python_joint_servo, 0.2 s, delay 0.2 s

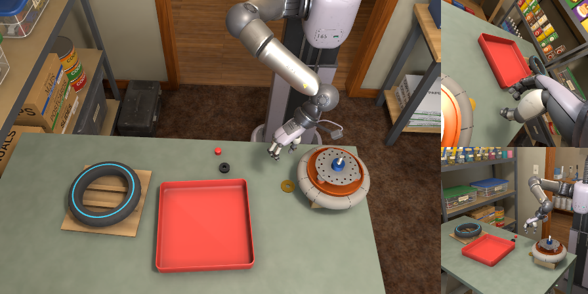R joints 113 32 59 96 -103 -91 125, 542 -156 143, 0 0 -100, 44 -90 0, 32, tips 12 17 105, 20 61 106, 5 61 105, -8 34 56. Torso joints 830. Base. Camera 1129 -301 984, -58 -3 -81, -5 100 0
arm.servo_j([1.971, 0.565, 1.032, 1.675, -1.806, -1.586, 2.174])
arm.gripper.move(0.032)
arm.move_thumb(0.012, 0.017, 0.105)
arm.move_index(0.020, 0.061, 0.106)
arm.move_middle(0.005, 0.061, 0.105)
arm.move_ring(-0.008, 0.034, 0.056)
torso.move(0.830)
base.move(0.000, 0.000, 0.000)

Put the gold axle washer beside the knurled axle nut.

arm.servo_j([1.935, 0.692, 0.944, 1.799, -2.066, -1.199, 1.831])
arm.gripper.move(0.053)
arm.move_thumb(0.012, 0.006, 0.105)
arm.move_index(0.020, 0.072, 0.106)
arm.move_middle(0.005, 0.072, 0.105)
